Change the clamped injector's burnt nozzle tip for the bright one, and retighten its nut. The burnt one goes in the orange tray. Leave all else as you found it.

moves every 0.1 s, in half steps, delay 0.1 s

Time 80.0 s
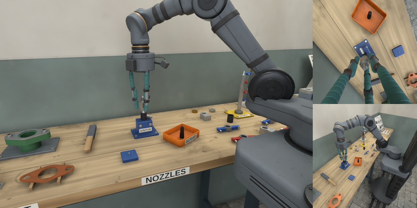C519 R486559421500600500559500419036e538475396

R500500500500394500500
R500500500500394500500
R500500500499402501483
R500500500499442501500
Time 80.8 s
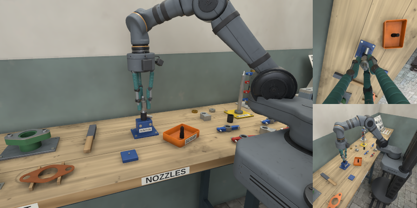C519 R486559421500600500597500478026e539476397

R500500500500606500500
R499500499500606500490
R499500499500606500500
R500500500500606500500
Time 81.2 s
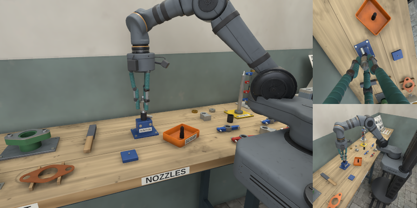C519 R486559421500600500552500414026e538476397

R500500500500606500500
R500500500500604500500
R499500499501606499500
R499500499501606499500
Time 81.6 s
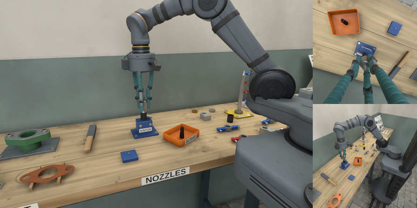C519 R486559421500600500475500403026e538475397

R499500499500606500500
R500500500500604500500
R500500500501604499500
R499500499500606500500
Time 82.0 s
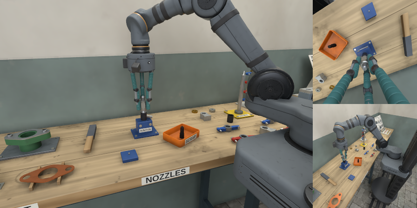C519 R486559421500600500413500450026e538474396

R499500499500606500500
R499500499501606499500
R499500499501606499500
R499500499500606500500
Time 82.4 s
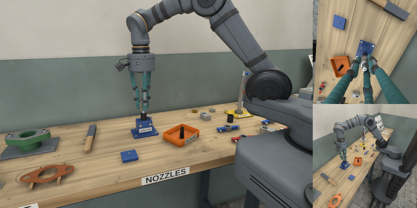C519 R486559421500600500404500528026e537473395

R499500499500606500500
R499500499500606500500
R499500499500606500500e500500500
R499500499500606500500
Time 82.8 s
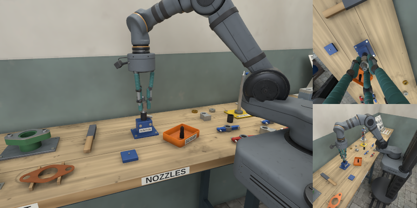C519 R486559421500600500454500589026e537472394

R497500500500606500500
R497500500501604499500
R497500500501598499510
R497500500500562500500
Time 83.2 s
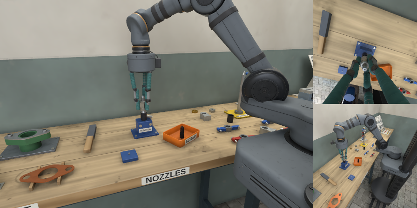C519 R486559421500600500530500595026e537472394

R500500500500522500500
hold
hold
hold
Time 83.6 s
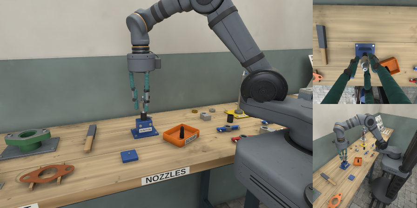C519 R486559421500600500547500588036e536472393

R500500500500454500500
R500500500500410500500
R500500500500396500500
R500500500500394500500
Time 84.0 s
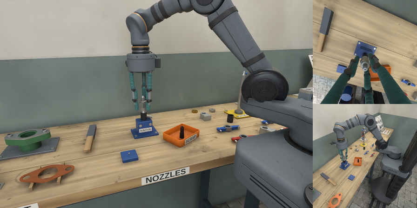C519 R486559421500600500506500600036e536472394

R500500500500392500500
R500500500499394501500
R500500500497396500500
R500500500500394500500
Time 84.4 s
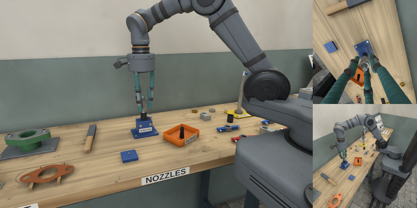C519 R486559421500600500432500574036e537473395

R500500500500394500500
R500500500500394500500
R500500500500392500500
R501500501500394500500
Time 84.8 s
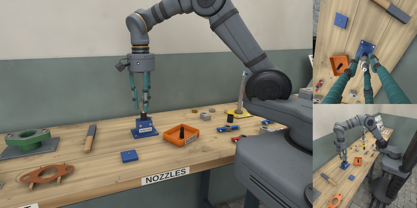C519 R486559421500600500400500502036e537473395

R500500500499396501500
R500500500499394501500
R500500500500394500500
R500500500500394500500
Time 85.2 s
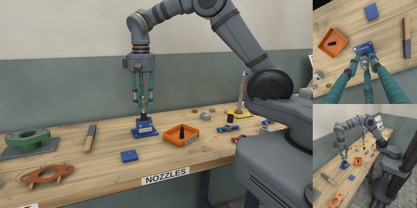C519 R486559421500600500429500429036e538474396

R500500500500394500500
R500500500500394500500
R500500500500394500500
R500500500500394500500
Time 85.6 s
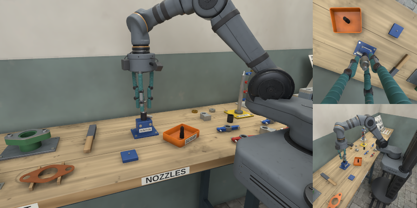C519 R486559421500600500502500400036e538474396

R500500500500394500500
R500500500500394500500
R500500500500394500500
R500500500500392500500
